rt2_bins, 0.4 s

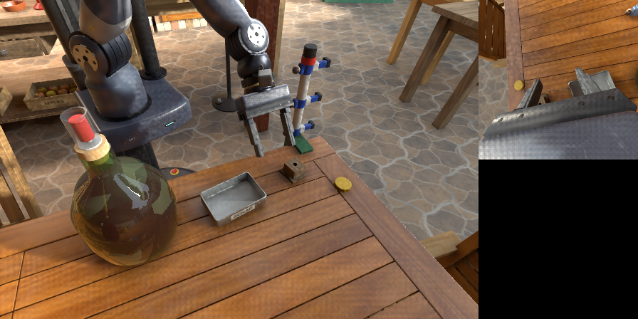R 515 192 197, 61 -13 -78, -19 -98 1, 70. Camera 799 -119 588, -55 41 -72, 61 80 -1

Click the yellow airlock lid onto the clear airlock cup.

0 154 189 86 128 129 172 94
